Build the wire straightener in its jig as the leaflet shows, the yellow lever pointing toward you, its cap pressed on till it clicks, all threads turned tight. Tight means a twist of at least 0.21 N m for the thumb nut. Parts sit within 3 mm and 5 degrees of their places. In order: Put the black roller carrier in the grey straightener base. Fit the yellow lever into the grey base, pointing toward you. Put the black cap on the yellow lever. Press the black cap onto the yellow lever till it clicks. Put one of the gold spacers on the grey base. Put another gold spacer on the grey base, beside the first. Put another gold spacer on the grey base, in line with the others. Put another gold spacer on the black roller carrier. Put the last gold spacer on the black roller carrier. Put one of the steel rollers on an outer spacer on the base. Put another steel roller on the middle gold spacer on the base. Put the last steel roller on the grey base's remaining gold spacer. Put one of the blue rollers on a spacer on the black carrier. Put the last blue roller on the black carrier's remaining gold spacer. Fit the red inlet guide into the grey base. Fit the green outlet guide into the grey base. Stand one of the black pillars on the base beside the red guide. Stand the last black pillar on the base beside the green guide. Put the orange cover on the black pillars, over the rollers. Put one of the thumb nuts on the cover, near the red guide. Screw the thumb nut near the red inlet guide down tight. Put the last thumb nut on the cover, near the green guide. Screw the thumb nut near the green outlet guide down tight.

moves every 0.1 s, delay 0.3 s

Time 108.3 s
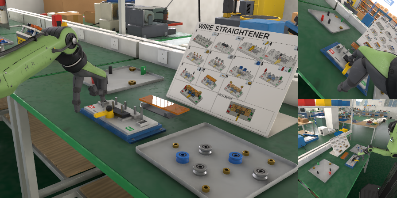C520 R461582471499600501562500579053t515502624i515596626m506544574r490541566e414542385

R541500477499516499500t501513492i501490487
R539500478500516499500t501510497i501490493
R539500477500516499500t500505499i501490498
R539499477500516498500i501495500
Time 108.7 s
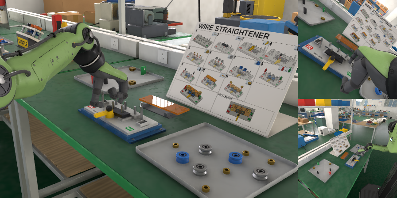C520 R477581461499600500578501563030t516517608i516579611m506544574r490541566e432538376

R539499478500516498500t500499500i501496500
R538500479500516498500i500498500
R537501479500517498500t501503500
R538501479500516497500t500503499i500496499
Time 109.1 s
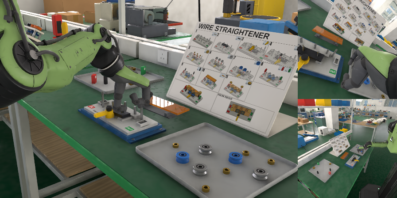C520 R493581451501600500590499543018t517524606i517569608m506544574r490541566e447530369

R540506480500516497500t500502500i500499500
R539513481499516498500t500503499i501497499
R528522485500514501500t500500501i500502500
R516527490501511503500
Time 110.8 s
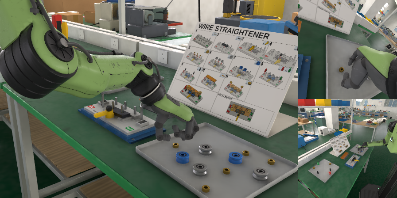C520 R518596438500600499600500503014t517526607i517568607m506544574r490541566e458528374

R500508500
hold
R500500500500500500500
hold
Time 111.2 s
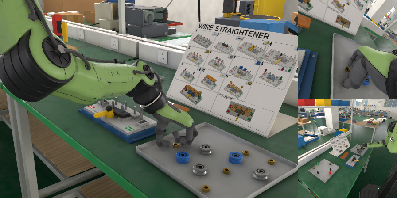C520 R519602441500600500599500514014t517526607i517568607m506544574r490541566e456530377

Rt500505500i500496501
hold
Ri500495500
Ri501494500
Rt501501500
Rt501502500i501495500
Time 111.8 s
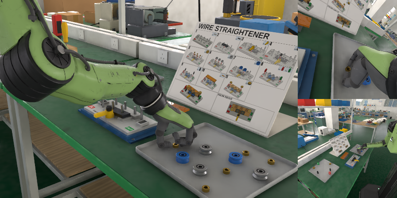C520 R519603440500600500599500514010t517530607i517565608m506544574r490541566e456531377

Ri500499499
Rt500501498i500497498
Rt500504497i501494497m500500497r500500497
Rt500506496i501492496
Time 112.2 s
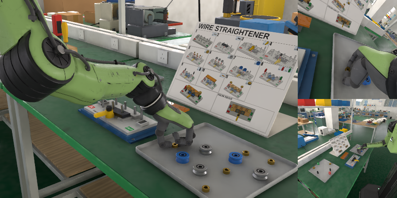C520 R519603440500600500599500514005t518531607i518560609m506544574r490541566e456531377

Rm500500497r500500497
Rt501507497i502491496m500500497r500500497
Rm500500497
Rt500507497m500500497r500500497
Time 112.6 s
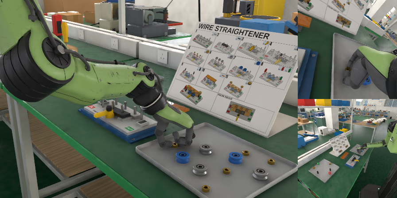C520 R519603440500600500599500514004t518532606i518559608m506544572r490541563e456531377

Rm500500497r500501497
R500498500
R500487500499499498500m500500497r500501497
R499474500499497497500
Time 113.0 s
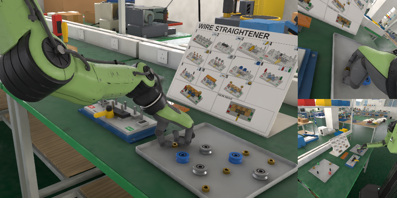C520 R519603440500600500599500514003t518533606i519558608m506544568r490541560e456531377

R494462504499494495500
R488456509499492495500m500501498r500501499
R481457518499490496500
R475465527499489498500
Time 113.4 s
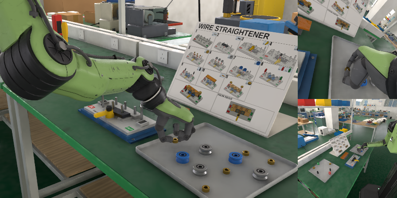C520 R519597440502600499599498516003t518533607i519558609m506544565r490542557e458528374

R470479534499488501500
R468491539499487503500
R468498543499486503500
R469500545500486504500
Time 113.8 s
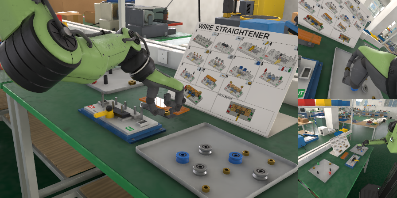C520 R512580447508600499595492529004t518533607i519558609m506545563r490543556e460525370

R470500545500485503500
R469500544500485503500
R469500543500484503500
R468500544500484503500
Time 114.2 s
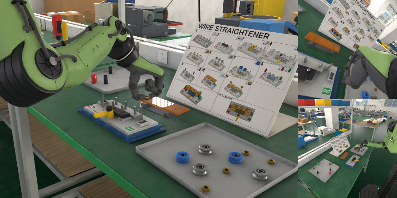C520 R500578465505600499588496547004t518533607i519558609m506545563r490543556e450537384

R468501544501484502500
R469504542502485502500
R475513533502488501500
R482521522501491501500
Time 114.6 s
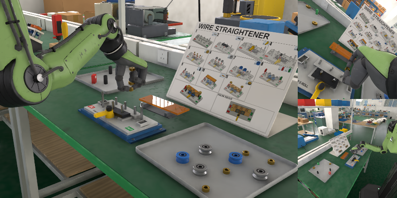C520 R487577483501600499575500566004t518533607i519558609m506545563r490543556e439545401

R490523511500494500500
R495519504
R498511500500499500500
hold
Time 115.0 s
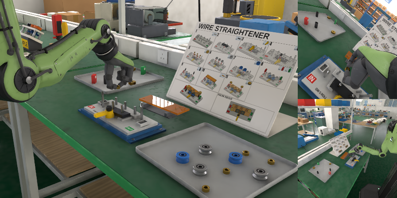C520 R478582497499600501562500578004t518533607i519558609m506545563r490543556e429547414

hold
R500500500
R500501500
R500502500
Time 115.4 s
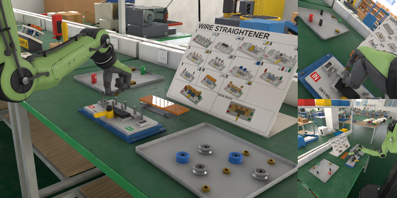C520 R476587498499600500560500580004t518533607i519558609m506545563r490543556e428547414

R499503500500499500500
R499505500
R500506500
R500506500
R500506500
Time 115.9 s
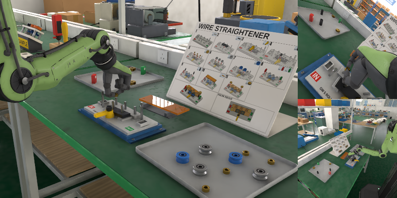C520 R476588498499600500560500580004t518533607i519558609m506545563r490543556e428547414

R500507500500500500500
R500507500
R499506500
R499505500
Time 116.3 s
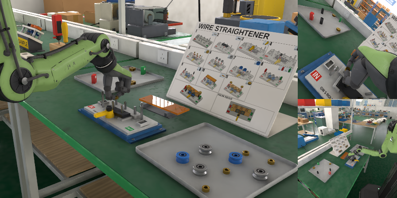C520 R476591498499600500559500580004t517533606i519559609m506545563r490543556e428547414

R500505500
R500506500
R500505500
R500503500
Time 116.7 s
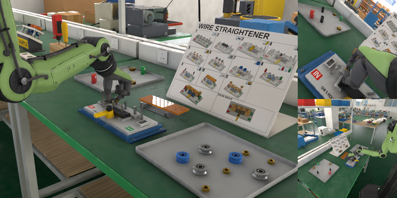C520 R476593498499600501559500580004t517533606i519559609m506545563r490543556e427547414

hold
hold
hold
Rt501503498i500495497
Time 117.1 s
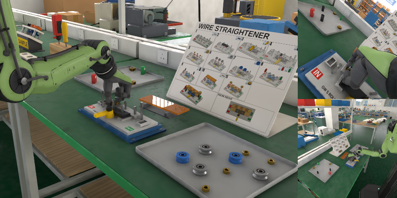C520 R476595498499600501559500580004t517533606i519559609m506545563r490543556e427547414

R500499500t500500499i500499500
Rt500498500i500501500
R500499500t499497500i500503500
Rt500496501i500504500
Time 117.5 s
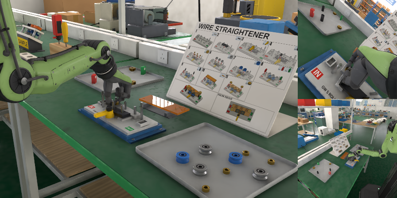C520 R476595498499600501559500580004t518533607i518559609m506545563r490543556e427547414

Rt500497500i500506499m500499503r500499502
Rt500499500i499504499m500499506r500498506
R499498500m500500506r500498508
R499487500i499500500m500500506r500498506
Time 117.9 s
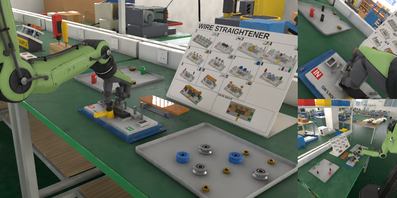C520 R476595498499600501559500580008t517530607i519562609m506545563r490543556e427547414

R501474499m500500505r500499504
R510466493500505500500m500500504
R519466485500511501500r500500502
R528477477500515501500
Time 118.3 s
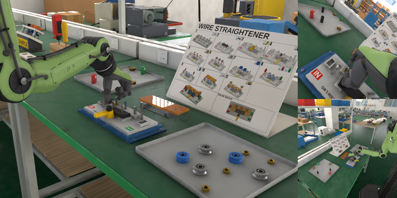C520 R476592498499600501559500580011t517529607i517565608m506544571r490540564e427547414

R533490473499517501500m500500501
R536498471499518501500
R536499472500518500500
R535500472499517499500
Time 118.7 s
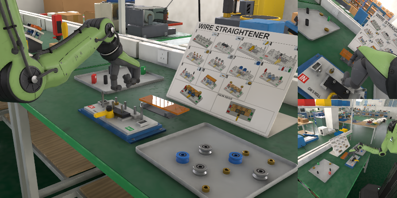C520 R483580493499600501569500572011t517529607i517565608m507544573r490540566e434546410

R534500472499517499500
R534500472499517499500
R534500473499517499500
R533499474499517499500
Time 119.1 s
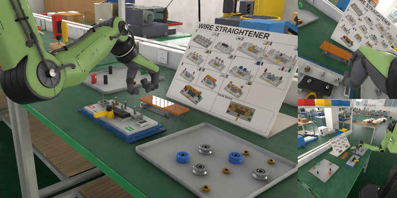C520 R499580479499600501587501549011t517529607i517565608m507544574r490540566e446543401

R533499474500518499500
R532499474500517498500
R532500474499517498500
R532500475499517498500
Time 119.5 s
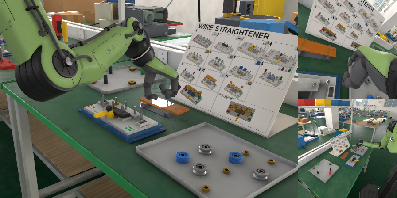C520 R511580469499600500596501529011t517529607i517565608m507544574r490540566e455538395

R533499476499517498500
R533499476499517498500
R533500476499517498500
R534500477499517498500
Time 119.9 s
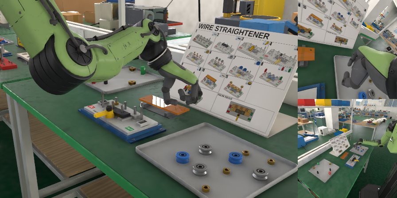C520 R524580458501600500600499504011t517529607i517565608m507544574r490540566e463533391

R536499476499517498500
R537499476499517498500
R537500474499517499500
R536504471499517499500
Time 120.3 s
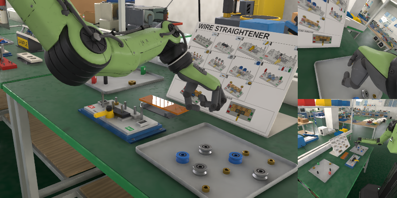C520 R539581447504600497597496476011t517529607i517565608m507544574r490540566e469529392

R532509468500517499500
R522518472501515500500
R511526479502513502500
R502526489503509503500
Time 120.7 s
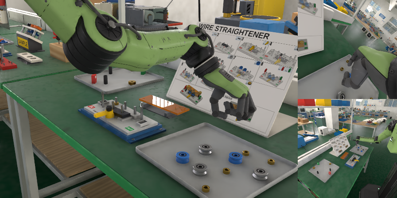C520 R554582436504600495588494453011t517529607i517565608m507544574r490540566e476525397

R500520496503506502500
R499511499
R499504500501501500500
hold
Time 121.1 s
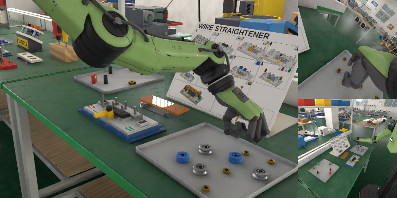C520 R558592429501600498579498439011t517529607i517565608m507544574r490540566e479524404

hold
R502502501500497500500t500497500i500502500
R504504502500494500500
R505507503500491500500t500498500
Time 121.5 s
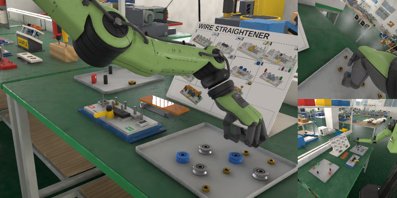C520 R558595429500600499578499437011t517529607i517565608m507544574r490540566e479524405

R506508503500489500500
R505510503500489500500
R504511503500491500500
R502512502501493500500
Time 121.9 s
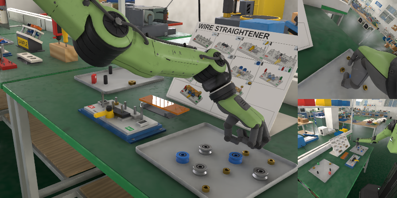C520 R560597429500600499584499445014t517526607i517567608m507544574r490540566e479524406

R501510501501495500500
R499507500
hold
hold
